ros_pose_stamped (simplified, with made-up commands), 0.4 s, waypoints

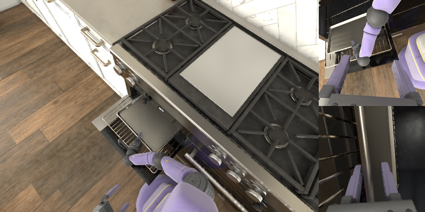R 460 -191 34, 42 -83 -37, -1 -41 91, 30. L 275 53 369, 2 -81 -59, -89 26 -39, 68. Camera 266 -74 1020, 23 -34 -91, -72 -69 7
right_pose: {position: {x: 0.4597, y: -0.1907, z: 0.0336}, orientation: {x: 0.820, y: 0.113, z: 0.180, w: 0.532}}
right_gripper: {position: 0.0297}
left_pose: {position: {x: 0.2755, y: 0.0533, z: 0.3686}, orientation: {x: 0.467, y: -0.760, z: 0.391, w: 0.225}}
left_gripper: {position: 0.0680}

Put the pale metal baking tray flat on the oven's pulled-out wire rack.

right_pose: {position: {x: 0.4592, y: -0.1896, z: 0.0340}, orientation: {x: 0.819, y: 0.113, z: 0.180, w: 0.534}}
right_gripper: {position: 0.0417}
left_pose: {position: {x: 0.2756, y: 0.0533, z: 0.3685}, orientation: {x: 0.467, y: -0.760, z: 0.391, w: 0.225}}
